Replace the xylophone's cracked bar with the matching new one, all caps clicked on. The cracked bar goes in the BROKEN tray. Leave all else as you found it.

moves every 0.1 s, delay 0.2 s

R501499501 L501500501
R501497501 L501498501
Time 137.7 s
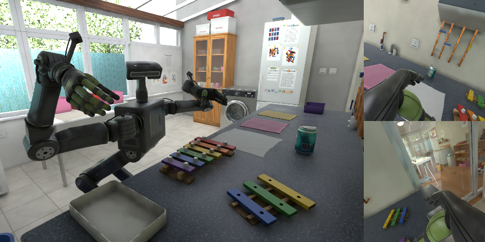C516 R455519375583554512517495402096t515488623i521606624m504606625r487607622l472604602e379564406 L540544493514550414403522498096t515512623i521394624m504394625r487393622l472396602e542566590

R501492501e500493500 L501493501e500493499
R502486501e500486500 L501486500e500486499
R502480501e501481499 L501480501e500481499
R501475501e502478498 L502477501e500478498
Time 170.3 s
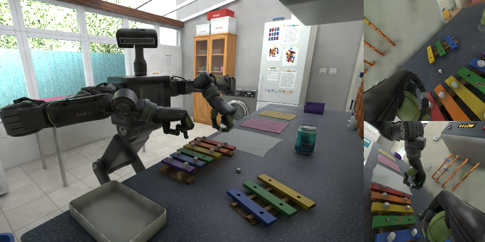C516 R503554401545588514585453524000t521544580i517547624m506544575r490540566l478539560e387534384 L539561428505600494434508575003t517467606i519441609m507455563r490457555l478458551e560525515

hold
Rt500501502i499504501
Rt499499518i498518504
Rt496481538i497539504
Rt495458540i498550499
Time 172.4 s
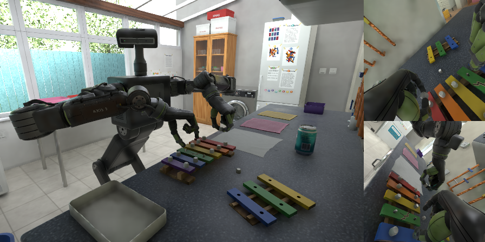C516 R507560407538592492577473558025t515519625i516575626m506544575r490540566l479539560e399536380 L538560429505600494434508575003t517467606i519441609m507455563r490457555l478458551e560525516

R505507510486490503500t500501500i500498500m500500501e517496496
R505506510488491502500i499506501r500500501l501500501
R504505509490492502500
R503504507491494502500 Lt501495497i500507496
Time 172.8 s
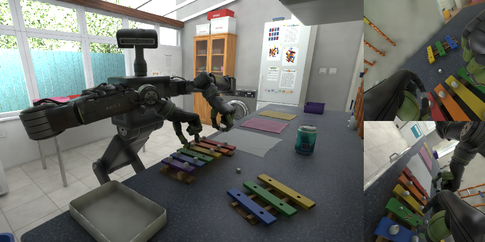C516 R510564410537591480569489572018t515523624i515569625m506543574r491540566l479539559e407535378 L538561429505600494434508575003t517467606i519441609m507455563r490457555l478458551e560526515

R503503506493495501500
R502501505495496501500
R500500503497498501500
R500500502
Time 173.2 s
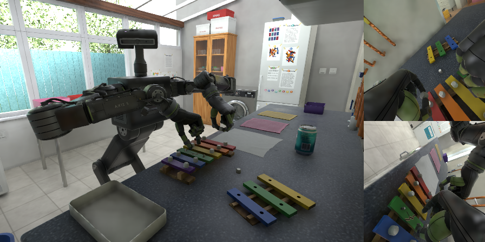C516 R511565412537589473563498578019t515523624i515570625m506544574r490540566l479539560e411534378 L538560429505600494434508575003t518467606i518441609m507455563r490457555l478458551e560525515

hold
hold
R500505502
R500511502
R500515502
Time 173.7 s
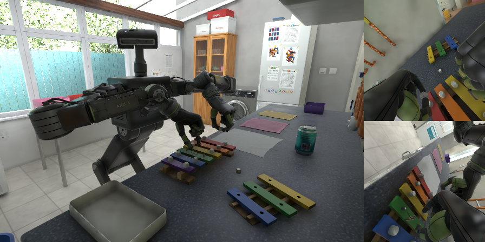C516 R511566412536589472562499578019t515523624i515570625m506544574r490540566l479539560e412535378 L538560429505600494434508575003t518467606i518441609m507455563r490457555l478458551e560525515

R500516502
R500513501
R499510501
hold
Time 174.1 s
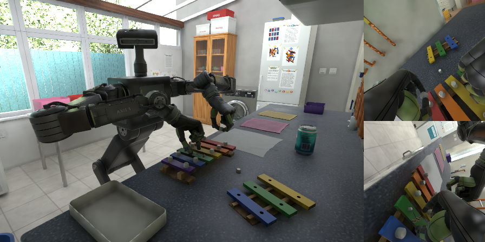C516 R511572412536589472563499578019t515523624i515570625m506544574r490540566l479539560e411538378 L538561429505600494434508575003t518467606i518441609m507455563r490457555l478458551e560525515

R500501502
hold
hold
Rt500504500i500497500
R500499501
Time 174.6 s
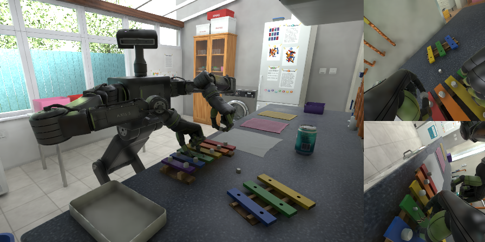C516 R511575412536589472563499578019t515523624i515570625m506544574r490540566l479539560e411538378 L538560429505600494434508575003t518467606i518441609m507455563r490457555l478458551e560525515

R500499500t500504500i500497500
Rt500499500i500499500
Rt500506499i501494499m500500499r500500499l500500499
Rt501514496i502486496m500500497r500500497l500500497
Rt502521494i503480494
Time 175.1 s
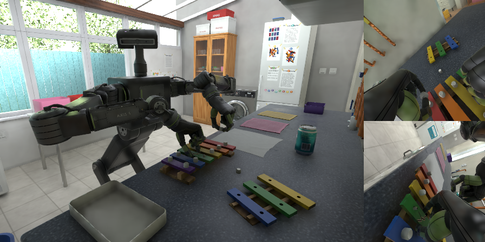C516 R511575412536589472563499578015t515525624i515568625m506543574r490540566l479539559e411538378 L538561429505600494434508575003t518467606i518441609m507455563r490457555l478458551e560525515

Rm500500497r500500497l501500497
Rm500500497r500500497l501501498
Rt502520494m500500497l501501498
Ri502481494m500500497r500500497l500500498
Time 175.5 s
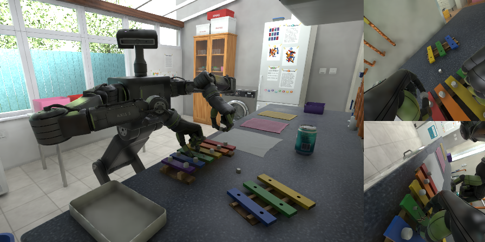C516 R511575412536589472563499578013t515527624i516566625m506544569r490540561l479540555e411538378 L538560429505600494434508575003t518467606i518441609m507455563r490457555l478458551e560525515

R499496502m500500497l500500498
R499492502m500500497r500501497l500500498
R500487501
R499482500m500500497r500501498l500501498
R495478495
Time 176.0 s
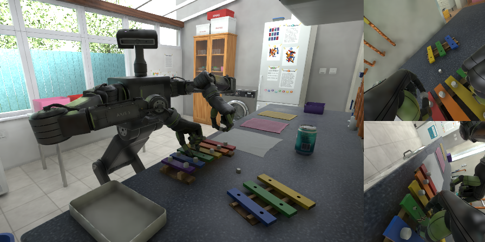C516 R511573412536589472563499578013t515527624i515566625m506544566r490540558l479540553e411537378 L538561429505600494434508575003t518467606i518441609m507455563r490457555l478458551e560525515

R489477487
R480482476m500501499r499501499l500501499 Lt499495497
R473489467
R470495463e462494508
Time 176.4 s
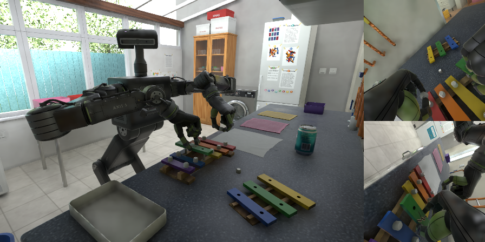C516 R508564408537589472562499578013t515527624i515566625m506544563r490541557l478541551e405534378 L538561429505600494434508575003t518467606i518441609m507455563r490457555l478458551e560525515

R470498462r500502499
R470499462500500501500
R470500463
R470499462
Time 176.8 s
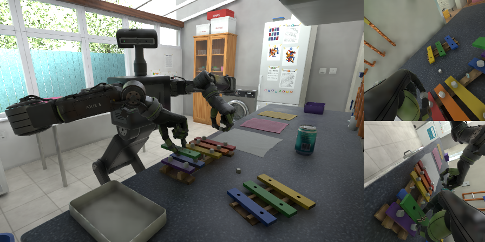C516 R495562391537589472562499578013t515527624i515566625m506545563r490543556l478542551e389533383 L538560429505600494434508575003t518467606i518441609m507455563r490457555l478458551e560525515

R470499462
R470499463
R470499463
R470499462
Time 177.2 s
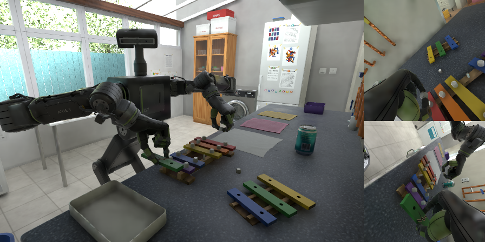C516 R482563374536589472562499578013t515527624i515566625m506545563r490543555l478542551e380532387 L538561429505600494434508575003t518467606i518441609m507455563r490457555l478458551e560525516

R470499463
R472501465
R474503467
R479507474499500501500
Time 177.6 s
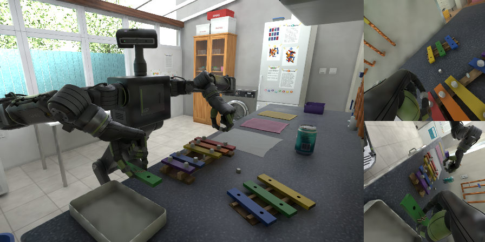C516 R467563355536589472562499578013t515527624i515566625m506545563r490543555l478542551e376531389 L538560429505600494434508575003t518467606i518441609m507455563r490457555l478458551e560525516

R484511481
R491513490
R496513497
R500507501
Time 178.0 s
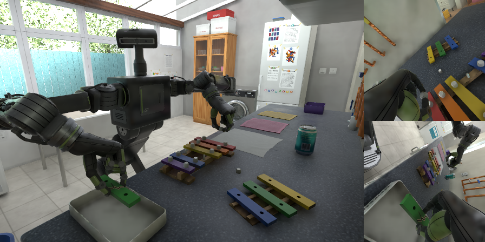C516 R460567346536589472562499578013t515527624i515566625m506545563r490543555l478542551e376532389 L538561429505600494434508575003t518467606i518441609m507455563r490457555l478458551e560525516

R500501502
hold
hold
R504508500499499500500
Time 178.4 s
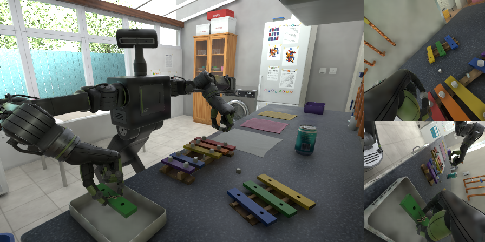C516 R460570346536589472562500578013t515527624i515566625m506545563r490543555l478542551e376532389 L538561429505600494434508575003t518467606i518441609m507455563r490457555l478458551e560525516

R508518499498498501500
R506522500
R502519501499500500500
R499513501
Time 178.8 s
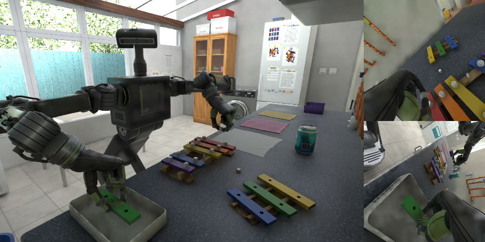C516 R462577345535589471561501579013t515527624i515566625m506545563r490543555l478542551e378533388 L538561429505600494434508575003t518467606i518441609m507455563r490457555l478458551e560525516

R499507501
R499505502
R500503502
hold
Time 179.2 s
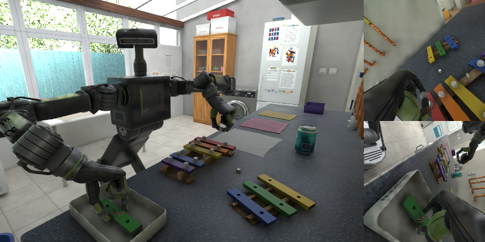C516 R462582345536589471561502579013t515527624i515566625m506545563r490543555l478542551e378533388 L538560429505600494434508575003t518467606i518441609m507455563r490457555l478458551e560525516

R500502501
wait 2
R500500501t500510498i502490498
Rt500499500i500499500
R500499502t500498500i500502500
R500499502t500497500i500504500
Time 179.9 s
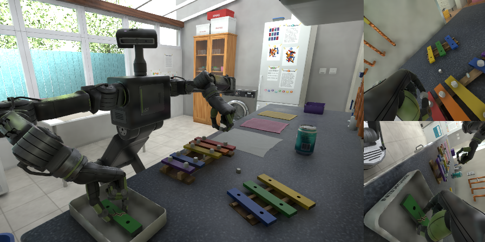C516 R462582345536589471561501579014t515526624i515566625m506545563r490543555l478542551e378533388 L538561429505600494434508575003t518467606i518441609m507455563r490457555l478458551e560525516

R500495501t500494500i500508500m500499503r500499502l500499501
R500491501t500493500i500509501m500500506r500496504l501497503
R500483502t500496500m500500506r500499505l500499504
R501477502i500502500m500500506r500499503l500499503
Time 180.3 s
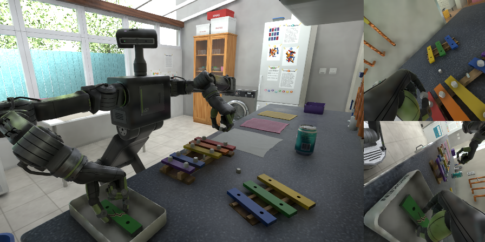C516 R462581345536589471561502579022t515521624i515572625m506544565r490542557l478541551e378533388 L538561429505600494434508575003t518467606i518441609m507455563r490457555l478458551e560525516

R504471502i500499500m500499505r500500506l501499506
R511469503499501500500m500499504e507496495
R526473506499504499500r500500504e513498492
R541482508499506499500r500500502e520500489
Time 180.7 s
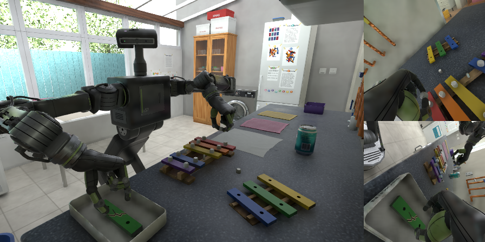C516 R463571345536589470561502579026t515518624i515575625m506543572r490540563l479539557e379532387 L538560429505600494434508575003t518467606i518441609m507455563r490457555l478458551e560525516

R548491510499506499500
R550495510498506498500m500501501
R550498510498506498500
R549498510499506498500
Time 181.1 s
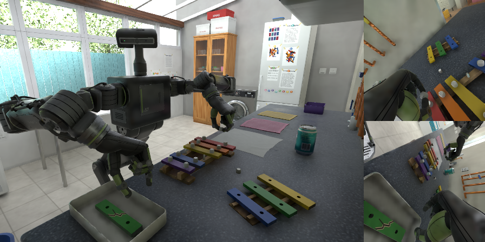C516 R481564348534588466568502574026t515518624i515575625m506543573r490540566l479539559e390533382 L538561429505600494434508575003t518467606i518441609m507455563r490457555l478458551e560525516

R550498510499507498500
R550498510498507498500
R549498510498506498500
R548499510498506498500e538499496
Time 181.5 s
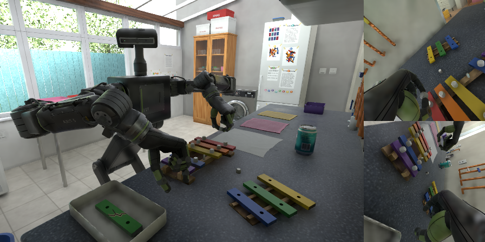C516 R503564351532587462575501567026t515518624i515575625m506544574r490540566l479539559e405534378 L538561429505600494434508575003t518467606i518441609m507455563r490457555l478458551e560525516

R549499510498507498500e540497498
R549498509498507498500e543496500 Lt498495497
R550498510499506498500
R549499510499506499500
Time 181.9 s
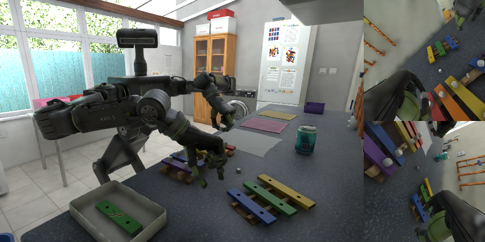C516 R524564355530585457581501559026t515518624i515575625m506544574r490540566l479539559e422533377 L538560429505600494434508575003t517467606i518441609m507455563r490457555l478458551e560525516

R546500509498506498500
R543502509498506498500
R536505507498505499500
R528508506499504499500
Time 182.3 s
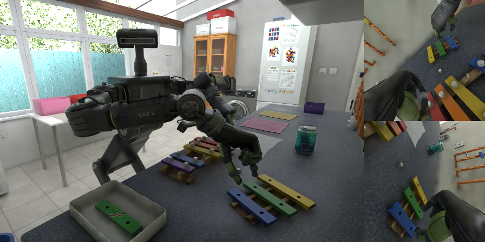C516 R547565359528584453586500550026t515518624i515575625m506544574r490540566l479539559e441533381 L538561429505600494434508575003t516466606i518441609m507455563r490457555l478458551e560525515

R516511504
R506512502
R500508501
L499499501
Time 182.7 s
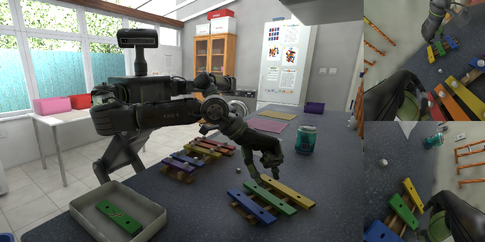C516 R555570360526583451588500547026t515518624i515575625m506544574r490540566l479539559e449535384 L538561429505600494434508575003t516466606i518441609m507455563r490457555l478458551e560525515

R499499501499500500500
hold
R500498502
R500499502
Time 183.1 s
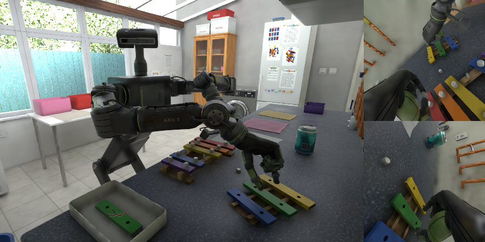C516 R555571360526583451588500547026t515518624i515575625m506544574r490540566l479539559e448535384 L538560429505600494434508575003t516466606i518441609m507455563r490457555l478458551e560525515

R500508503
R501517504e502505501
R501520504
R500516502
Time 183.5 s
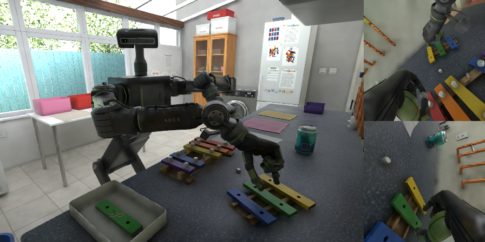C516 R556573360526583451588500547026t515518624i515575625m506544574r490540566l479539559e449536384 L538561429505600494434508575003t516466606i518441609m507455563r490457555l478458551e560525515

R499509502 Lt501495498i502508496
hold
hold
hold
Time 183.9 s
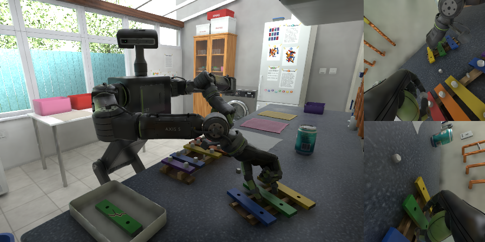C516 R556579361526583451588500547026t515518624i515575625m506544574r490540566l479539559e449538384 L538561429505600494434508575003t516466606i518441609m507455563r490457555l478458551e560525515

hold
R499499501t500505500i500495500
R499500500
Ri500494500
Rt500504500i500494500
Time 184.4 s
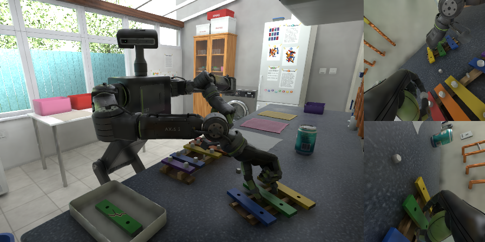C516 R556579361526583451588500547023t515521624i515573626m507544574r490540566l479539559e448538384 L538561429505600494434508575003t516467606i519441609m507455563r490457555l478458551e560525515

Ri500494500
Rt500504500i500494500
Ri500496499
R499498502t501511497i502488496m500500498r500500498l500501498
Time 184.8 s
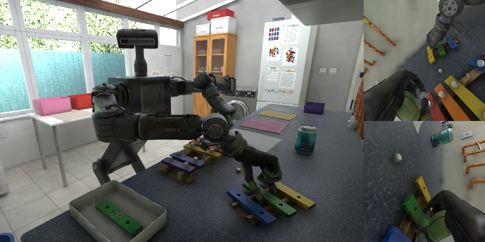C516 R556580361526583451588500547016t515524624i515567626m507544574r490540566l479539559e448538384 L538561429505600494434508575003t516467606i519441609m507455563r490457555l478458551e560525515

R499495501t501519494i503481493m500500497r500500497l500500497
R499491501t502521493i504480493m500500497
R500486501t502522494m500500497r500500497l501500497
R499481502500499500500i503480493m500500497r500500497
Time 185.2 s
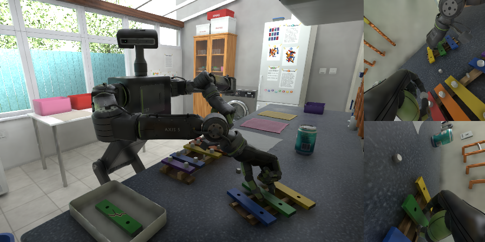C516 R556579361526583451588500547014t515525624i515565625m507544572r490540564l479539557e448538384 L538561429505600494434508575003t516467606i519441609m507455563r490457555l478458551e560525515

R496472505m500500497l501501498
R492466510500498500500m500500497r500500497l500501498
R481471522500495499500
R470481534501493500500m500500497r500501497l500500498
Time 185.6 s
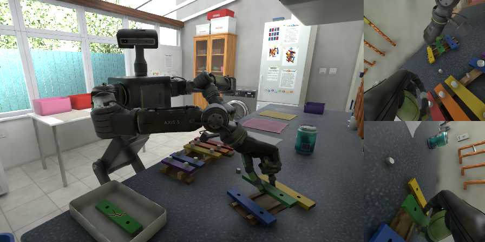C516 R555569362527583451588500548014t515526624i515565625m507544569r490540561l479540554e447533383 L538561429505600494434508575003t516467606i519441609m507455563r490457555l478458551e560525515

R464490539500492500500e466497490
R464495541500491500500m500500497l500501498e466498492
R464499542501490500500m500500497r499501498e467500494
R464501542501491500500e470502496 Lt502495497
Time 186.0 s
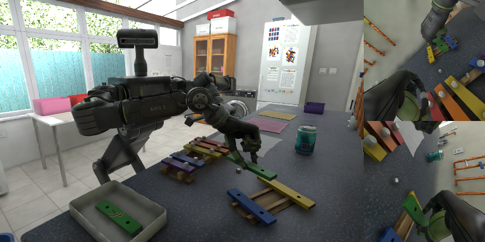C516 R542562376533583454582499557014t515526624i515565625m507544565r490541558l479540552e432532379 L538560429505600493434508575003t516467606i519441609m507455563r490457555l478458551e560525515

R464499542501491500500e469500497
R464500542501491501500
R465499541500491501500
R467501539500491500500
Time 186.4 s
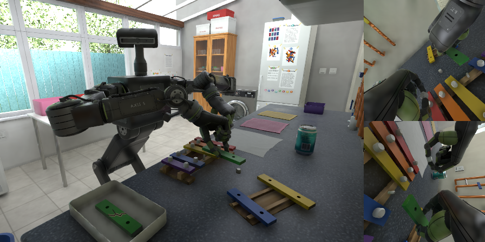C516 R527562393539583459573499568014t515526624i515565625m507544563r490542556l478541551e418532377 L538561429505600494434508575003t518467606i519441609m507455563r490457555l478458551e560525515

R471503534501492500500
R476505528501494501500
R485507519501496501500
R492509511500498500500
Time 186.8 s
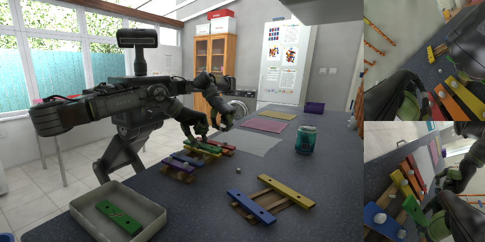C516 R514563408544583464565499576014t515526624i515565625m507544563r490542556l478541551e409533378 L538560429505600494434508575003t518467606i519441609m507455563r490457555l478458551e560525515

R496507506500499500500
hold
hold
hold
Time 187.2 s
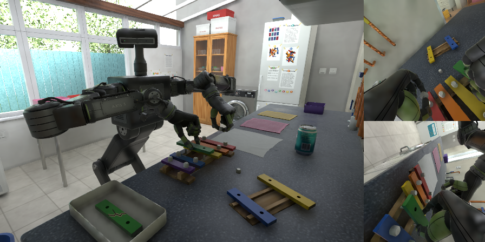C516 R511566412545583466562499578014t515526624i515565625m507544563r490542556l478541551e408534378 L538561429505600494434508575003t518467606i519441609m507455563r490457555l478458551e560525515

R501504502499501500500
R502509502498501500500
R501512503498501500500
R500512502
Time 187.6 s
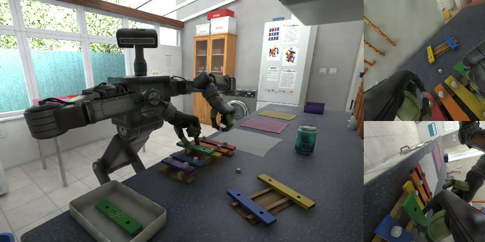C516 R511569412544582464563500578014t515526624i515565625m507544563r490542556l478541551e408535378 L538561429505600494434508575003t518467606i519441609m507455563r490457555l478458551e560525515

R500511502
R500510501e499501500
R499506501
hold
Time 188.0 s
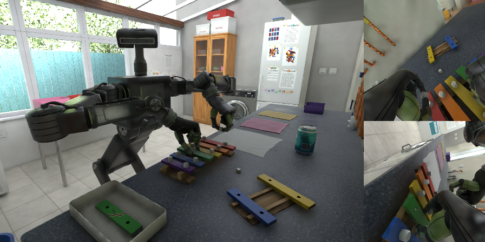C516 R511574413544582464564500577014t515526624i515565625m507544563r490542556l478541551e408536378 L538560429505600494434508575003t518467606i519441609m507455563r490457555l478458551e560525515

hold
hold
Rt501511497i502490497r500501500
Rt499500500i500499500r500500499
Rt500498500i500502500r500499500
